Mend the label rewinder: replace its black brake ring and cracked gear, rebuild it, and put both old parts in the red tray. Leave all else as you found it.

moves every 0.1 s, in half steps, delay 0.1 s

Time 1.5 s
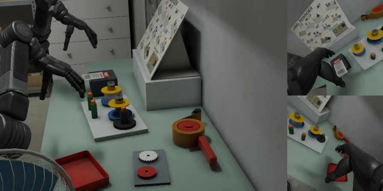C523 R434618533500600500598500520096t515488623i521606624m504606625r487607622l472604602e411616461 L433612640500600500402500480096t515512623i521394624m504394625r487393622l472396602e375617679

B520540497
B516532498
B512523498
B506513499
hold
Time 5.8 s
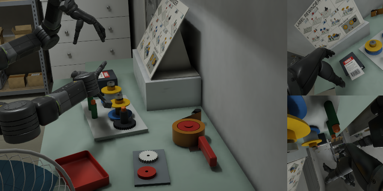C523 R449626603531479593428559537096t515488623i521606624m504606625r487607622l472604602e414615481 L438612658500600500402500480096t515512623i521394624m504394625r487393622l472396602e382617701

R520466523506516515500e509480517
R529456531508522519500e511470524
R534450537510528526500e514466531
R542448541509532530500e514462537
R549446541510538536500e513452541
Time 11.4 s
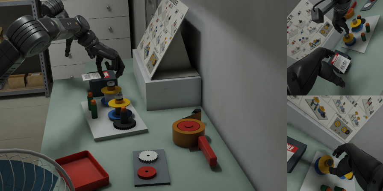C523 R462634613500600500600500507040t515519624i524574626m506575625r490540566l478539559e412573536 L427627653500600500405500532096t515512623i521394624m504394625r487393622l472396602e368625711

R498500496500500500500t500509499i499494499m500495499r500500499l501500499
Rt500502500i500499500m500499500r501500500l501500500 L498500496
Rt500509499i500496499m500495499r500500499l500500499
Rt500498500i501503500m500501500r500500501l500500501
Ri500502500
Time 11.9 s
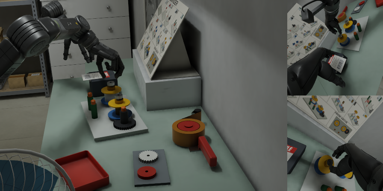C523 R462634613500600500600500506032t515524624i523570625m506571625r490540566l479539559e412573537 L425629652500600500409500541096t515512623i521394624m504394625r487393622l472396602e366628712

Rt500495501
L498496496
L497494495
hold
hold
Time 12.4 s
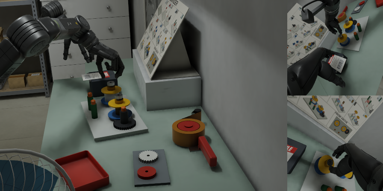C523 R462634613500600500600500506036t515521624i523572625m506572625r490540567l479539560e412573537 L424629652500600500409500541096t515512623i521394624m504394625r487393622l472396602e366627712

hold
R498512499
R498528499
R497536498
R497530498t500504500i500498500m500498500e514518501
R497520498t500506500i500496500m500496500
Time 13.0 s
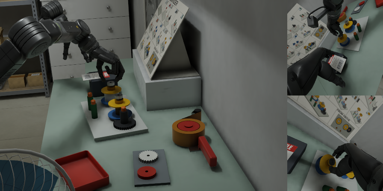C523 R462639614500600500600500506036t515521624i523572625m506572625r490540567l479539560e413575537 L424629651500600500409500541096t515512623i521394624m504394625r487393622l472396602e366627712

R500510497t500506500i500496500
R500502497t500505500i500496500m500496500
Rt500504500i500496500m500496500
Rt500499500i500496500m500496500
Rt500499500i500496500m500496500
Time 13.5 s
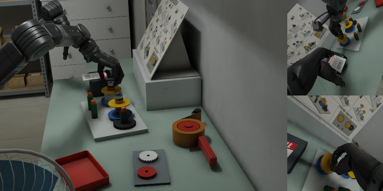C523 R462642613500600500600500506024t515527625i523567625m506567625r490540567l479539560e415577537 L424629651500600500409500541096t515512623i521394624m504394625r487393622l472396602e366627712

Rt500506498i500498499m500498499r500500499
R497498498500494500500t501518495i499494498m500494497r500500497l500501498
R497498498500468500500t502528490i498489496m500489495l501500497
R500498497500436500500t503529490i498487496m500487495r500500497l501500497
R500496497500418500500t502527490i498486496r500500497l501501497e526536431
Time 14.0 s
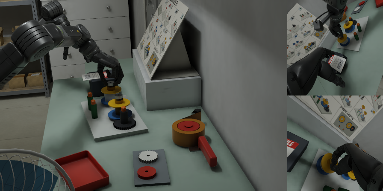C523 R462642614500600500599500514020t516530624i523564625m506565625r490540564l479539558e415577535 L424629652500600500409500541096t515512623i521394624m504394625r487393622l472396602e366627712

R500496497503414500500r500500497l501500497
R497498500503414500500t494527489i499485495m500490496r500500497l500500498
R496498502503414500500t490526489r500500497l500500498
R496496502500412500500e529570472 L497498500
R496496502500412500500t489526490r500501497l500501498
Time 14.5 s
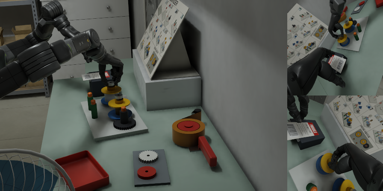C523 R462642613500600500565500576017t524531624i524565625m506562624r490540560l479540554e423590519 L425629651500600500409500541096t515512623i521394624m504394625r487393622l472396602e366627712

R498498499501412498500t496527490i498488496m500488495l500501498
R501498498503418500500
R501498498502446501500t502528489i498491497r499501499l500501499
hold
hold
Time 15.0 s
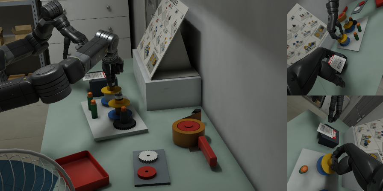C523 R462642613500600500503500600019t513529624i524562624m507565625r490541557l478541552e429606521 L424629651500600500409500541096t515512623i521394624m504394625r487393622l472396602e365627712

Rt503528489r500502499
hold
Rt501515496i499495499m499493498r500501500
R500498503t499500500i500499500m500499500r500499500
R501498506t500499500i500501500m500501500
R501500508t500499500i500502500m500502500r500499500
R500500510t499500499i500503500m500503500e499492512
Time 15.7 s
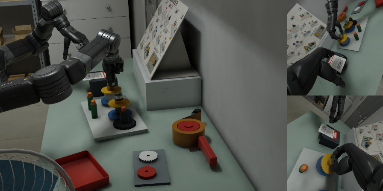C523 R462642614499600501501499600022t514526625i525562625m507565625r490542556l478542551e429606522 L424629651500600500409500541096t515512623i521394624m504394625r487393622l472396602e366627712

R498500509498500499500t499501499i500503500m500503500
R506500512498504499500t499496499i500509500m500508500r500500503l501498502
R523500516500510500500m500506500r500499504l501497503
R529500525500514500500t500500499i499506500l500498505
R520500536498514499500i499503500r500499506
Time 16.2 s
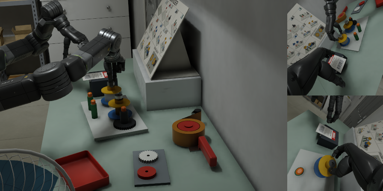C523 R464642617500600501504499600041t515516624i525571625m507573625r490541559l479540553e429605525 L424629651500600500409500541096t515512623i521394624m504394625r487393622l472396602e366627712

R502498540498516499500t501505499l500500503
R482496536500516500500t502505500r500500504
R466496521500516500500t504506500r500500502l501500502
R458496502500516500500
R463498479497516500500t507501501r500500501l500500502e490472467
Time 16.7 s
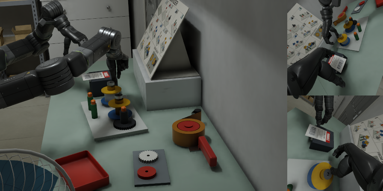C523 R465642625500600501517499599037t511521623i524574625m507574625r490540565l478539558e429603531 L425629652500600500409500541096t515512623i521394624m504394625r487393622l472396602e366627712

R475500460497518500500t505498501l500500501
R496498453500516500500t502497501
R516498457500516500500t499496500
R532500469500516500500t497495500
R542498485500516500500t494495500
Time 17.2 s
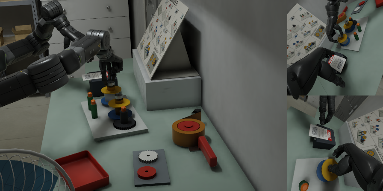C523 R461642618500600500530500595036t521523624i524574625m507574625r490540566l478539559e427599522 L424629651500600500409500541096t515512623i521394624m504394625r487393622l472396602e366628712

R545498505500516500500t491498500
R537500524498514499500t491503500
R518500539498514499500t494507500
R495498542500516500500t498508500e496484540
R475496529500516500500t501506500e490474523
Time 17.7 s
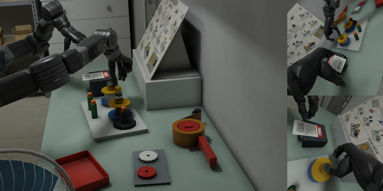C523 R470642620500600500542500591043t511516624i524574625m507574625r490540566l478539559e427599527 L425629651500600500409500541096t515512623i521394624m504394625r487393622l472396602e366628712

R461494510500516500500t504504500 L495496496500500500500
R461500492500516500500t506500500
R465500473500516500500t507496501
R479500458498516499500t506492501
R501500450498516499500t503490501
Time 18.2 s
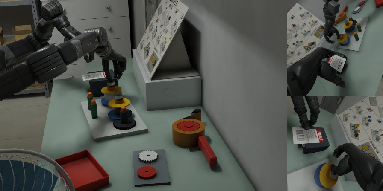C523 R463642623500600501554500584030t515528623i524574625m507574625r490540566l478539559e424592527 L424629652500600500409500541096t515512623i521394624m504394625r487393622l472396602e366627712

R522500456500516500500t499489501
R539500470500516500500t496491501e499500494
R546500490499516502500t493496500e502500520
R540498514499514502500t492501500
R528498529498516499500t494506500
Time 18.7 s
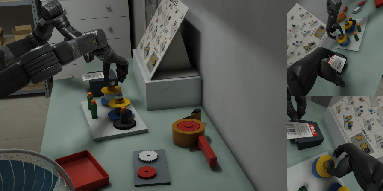C523 R468642615500600501565500576047t519511625i524574625m507574625r490540566l478539559e423590523 L424629651500600500409500541096t515512623i521394624m504394625r487393622l472396602e366627712

R509498537500516497500t497509500
R487496536501516498500t501510500
R469496527500516500500t506509500
R458498508500516500500t509505500
R454500487500516500500t510499501
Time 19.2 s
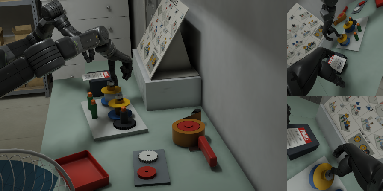C523 R470642622500600500574500567035t507524623i524574625m507574625r490540566l478539559e422588532 L425629651500600500409500541096t515512623i521394624m504394625r487393622l472396602e366627712

R467500464500516500500t508493501e483472476
R484500452498516499500t504491501
R510500452498516499500t500490501
R528498461500516500500t496492501
R540498478499516502500t494496500
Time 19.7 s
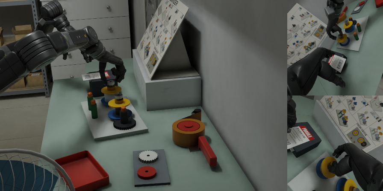C523 R464642616500600500582500557039t522520624i524574625m507574625r490540566l478539559e419583526 L424629651500600500409500541096t515512623i521394624m504394625r487393622l472396602e366627712

R545498497499516502500t492501500
R538498517498516499500t493506500
R522498533500516497500t497510500
R502498537500516497500t501511500e493492551
R478496534500516500500t505510500e488484544
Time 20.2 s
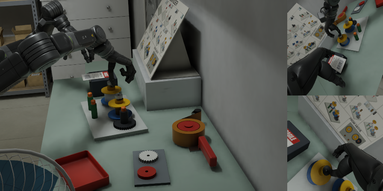C523 R473642616500600500589500545045t509513624i524574625m507574625r490540566l478539559e420584532 L425629651500600500409500541096t515512623i521394624m504394625r487393622l472396602e366628712

R461496520500516500500t508505500
R452498500500516500500t509499500
R459500478500516500500t507493501
R474500459500516500500t503490501
R494500452500516500500t499490501e501500470
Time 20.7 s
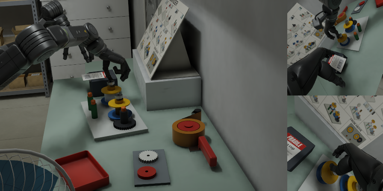C523 R466641619500600500594500533030t519528623i524574625m507574625r490540566l478539559e417579536 L424629652500600500409500541096t515512623i521394624m504394625r487393622l472396602e366627712

R516498454498516499500t496492501e508512473
R533498465497516500500t494496501
R544498483498516499500t493501500
R540500504500516500500t494506500
R533498523500516500500t497510499
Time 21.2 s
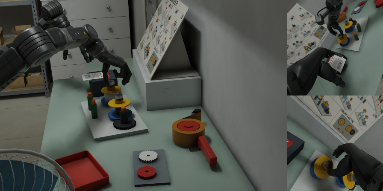C523 R470641611500600500598500520049t516510625i524574625m507574625r490540566l478539559e418581532 L424629651500600500409500541096t515512623i521394624m504394625r487393622l472396602e366627712

R513496535500516500500t501510499
R490496538498516499500t505509500
R469498529501516498500t508504500
R455498513501516498500t508499501
R451498492500516500500t507494501e483476505
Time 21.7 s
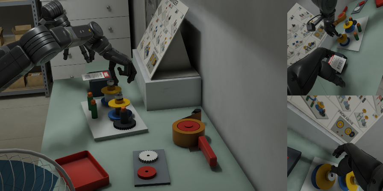C523 R472641617500600500600500507031t511528623i524574625m507574625r490540566l478539559e418582542 L425629651500600500409500541096t515512623i521394624m504394625r487393622l472396602e366627712

R458498472500516500500t503490502e483474492
R478498457498516499500t498489502
R501500450497516500500t496490501
R502500468499512502500t493494500e512514484
R485500503t495500500e512516504
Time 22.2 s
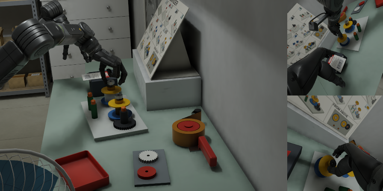C523 R465641612500600500600500493043t519516625i524574625m507574625r490540566l478539559e414577539 L424629651500600500409500541096t515512623i521394624m504394625r487393622l472396602e366627712

R473500525t497502500
R480496520t499504500
hold
R498496496
hold
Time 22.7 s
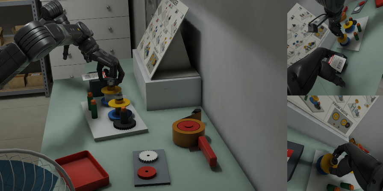C523 R462641614500600500600500491041t515518625i524574625m507574625r490540566l478539559e415578540 L424629652500600500409500541096t515512623i521394624m504394625r487393622l472396602e366627712

hold
hold
Rt500506500i500496500m499495500
hold
Rm500495500
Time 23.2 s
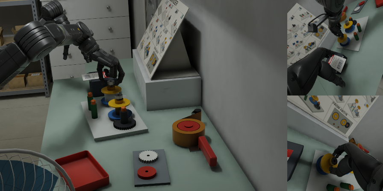C523 R462641614499600500600501491038t515520625i524573625m507573625r490540566l478539559e415578540 L424629651500600500409500541096t515512623i521394624m504394625r487393622l472396602e366627712

Rt500505499i500496500m500495500
Rt500505499m500495500
R498496499t500504500i500496500m500495500
Rt500498500i500496500m500498500
Rt500498500m500500499
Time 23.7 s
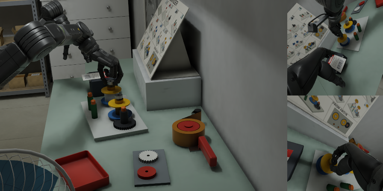C523 R462641614499600500600501491024t515527624i524567625m506565626r490540566l478539559e415578540 L424629651500600500409500541096t515512623i521394624m504394625r487393622l472396602e366627712

Ri500496500m500500499
R497498498t501505499i500499500m500497499
Rt501511498i499498499m500494499r500500498l500501498
Rt501514497i499496498m500493498r500500497l501500497
Rt501509498i499496499m500494498l501501497
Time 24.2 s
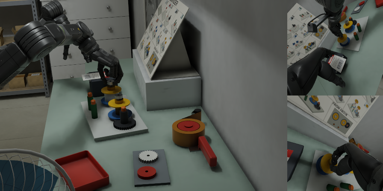C523 R462641614500600500600500491022t515527624i524565625m506565625r490540566l478539559e415578540 L424629651500600500409500541096t515512623i521394624m504394625r487393622l472396602e366627712

Rr500500497l501501498
Rt500508498r500500497l501501498
Rl500500498
Rr500500497l500500498
hold
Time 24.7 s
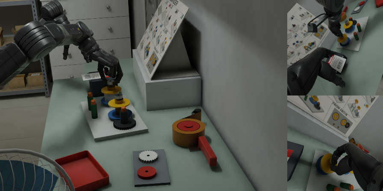C523 R462641614500600500600500491021t515528624i523565625m506565625r490540561l479540554e415578540 L424629651500600500409500541096t515512623i521394624m504394625r487393622l472396602e366627712

R500498497500478500500r500501497l500501498
R500498497500436500500
R498498496500402500500e526534411
R498498496503388500500r499501498l500501498
R497498498503390500500t501510498m500494498e531562425
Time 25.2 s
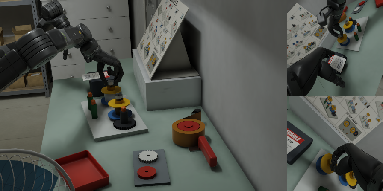C523 R462641613500600499593501537021t515528624i523565625m506565625r490541558l479541552e418582530 L424629651500600500409500541096t515512623i521394624m504394625r487393622l472396602e366627712

R498498499503396500500t501511497i500495498m499493497
R498496499503402500500t501513497i499494498m499492497r500502499e540600468 Le500502500
R498496499502402501500e545628492
R500498497500398500500i499495499e539628525
R500500497500394500500
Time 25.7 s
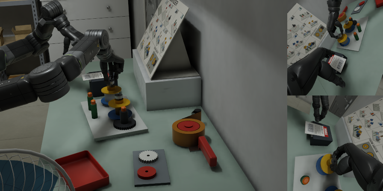C523 R462641614500600500529501596021t515528624i523565625m506564625r490543556l478542550e428603518 L424629651500600500409500541096t515512623i521394624m504394625r487393622l472396602e366627712

R498498499503398500500
R498494499503432500500
R497490498500470500500
R497486498
R497484498t499513496
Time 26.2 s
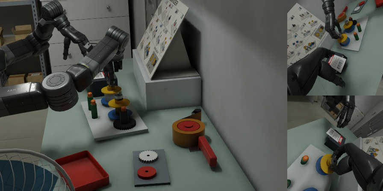C523 R462640613499600500472500596021t515528624i524565625m506564625r490543556l478542550e431616530 L424629651500600500409500541096t515512623i521394624m504394625r487393622l472396602e366627712

Rt499508498i500497499m501495498
Rt499508498
hold
hold
R500488497
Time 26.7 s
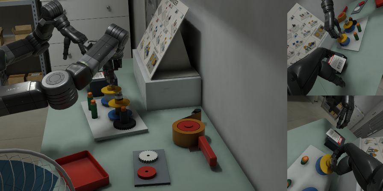C523 R462639613499600500472500596021t514528624i524565625m507564625r490543556l478542550e431615531 L424629651500600500409500541096t515512623i521394624m504394625r487393622l472396602e366627712

R494480498501502498500
R473478499501512498500
R449484500500522500500
R436490501500526500500
R435498502500524500500t501510497m499494498
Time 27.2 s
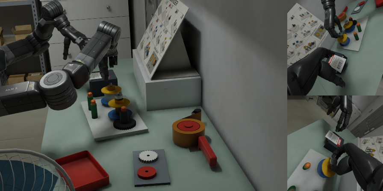C523 R456636614500600500482500598021t514528624i524565625m507564625r490543556l478542550e431613527 L424629651500600500409500541096t515512623i521394624m504394625r487393622l472396602e366627712

R448506502502524501500t501512497i499496499m499493498
R459514501502524501500t501513496i499495499m499492497e495492471
R454524500500524500500
R443534501500524500500t501511497
R446534501500524500500t500508498i499496499m500493498
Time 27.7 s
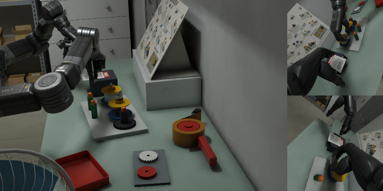C523 R443640615500600500503500600020t515529624i524565625m506564625r490543556l478542550e430611518 L424629651500600500409500541096t515512623i521394624m504394625r487393622l472396602e366627712

R456528501502524501500t501510498i499495499
R462526500502524501500t501512497m500492497
R453532501500526500500t501514497i499494499
R443542501500530500500t500510498i499497499m500494498
R435550502500534500500t500511497i499496498m500494497e498484509
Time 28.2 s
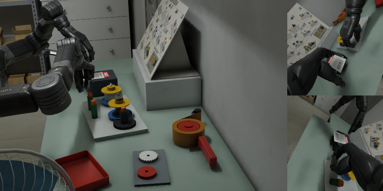C523 R431648616500600500525500597021t515528624i524564625m506564625r490543556l478542550e429611514 L424629651500600500409500541096t515512623i521394624m504394625r487393622l472396602e366627712

R432552502500536500500t500513496i499495498m500493497e501486518
R439546503500532500500t501514496m500492497
R460538502500520500500
R486532499
R497526498t500511497m500493497
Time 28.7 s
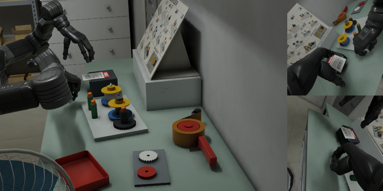C523 R418661616500600500547500588021t515528624i523565625m506564625r490543556l478542550e429609518 L424629652500600500409500541096t515512623i521394624m504394625r487393622l472396602e366627712

R500520497t500509498i500497500m500494498
R498512499
R498506499t500507498m500495498
Rt500503499i500499499m500498499
R500498497t500499500i500500499m500501500
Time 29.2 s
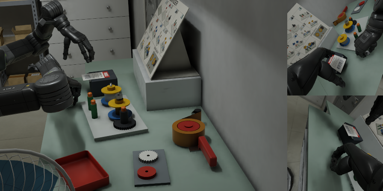C523 R418665616500600500547500588021t514528624i524565625m506564625r490543556l478542550e430612519 L424629651500600500409500541096t515512623i521394624m504394625r487393622l472396602e366627712

R500494497t500499500i500502500
R500490497t500499500i499502500m500502500
R498476499500502500500t500498500i499503500m500502500
R501462498t500495500i500506500m500507500r500499501l500499501
R518452496500512500500t500493500i500507500m500508500r500499502l501497503
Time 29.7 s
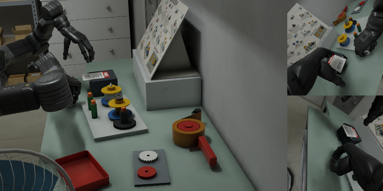C523 R418662616500600500548500588027t514525624i523568625m506567626r490543556l478542550e430611518 L424629651500600500409500541096t515512623i521394624m504394625r487393622l472396602e366627712

R541450494500524500500t501495500r500498506l500499504e492468497
R556446493500532500500t501497500r500499504l500499503e491464498
R561444494500536500500r500499507l500499506e492466501
R556446493500532500500r500499505l501499504e492472507
R548454494500526500500l501500504e493476505
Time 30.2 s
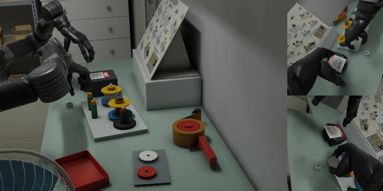C523 R430649616500600500567500574039t515519624i523574625m506574626r490541563l478539557e428603518 L424629651500600500409500541096t515512623i521394624m504394625r487393622l472396602e366628712

R537468496500522500500r500500502
R528474497501520498500r500500501
R528476497501520498500
R535472494500522500500
R551468494500526500500
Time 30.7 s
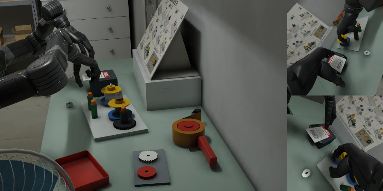C523 R440642615500600501580500560040t515519624i523574625m506574626r490540566l479539559e426599520 L424629651500600500409500541096t515512623i521394624m504394625r487393622l472396602e366628712

R565468492498530499500
R575476492498534499500
R576484494500534500500e499492527
R566492493501530498500e499492524
R549496493501522498500
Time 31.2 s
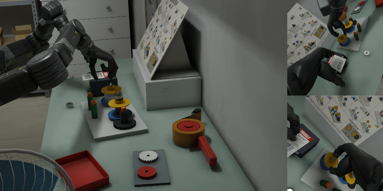C523 R457636614499600500593501536040t515519624i523574625m506574626r490540566l479539559e426596525 L424629651500600500409500541096t515512623i521394624m504394625r487393622l472396602e366628712

R526498493500514497500
hold
hold
hold
R498518499
